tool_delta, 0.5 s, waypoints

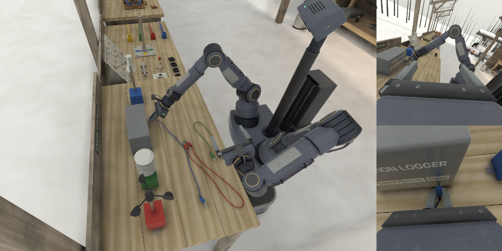R -196 963 874, -61 77 -17, -25 1 97, 14. L 173 643 509, -27 7 96, 93 -25 28, 110. Base. Camera 1010, 2 76 65, 100 -3 0

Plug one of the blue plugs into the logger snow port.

R517499511500502500486 L500498500500500500500
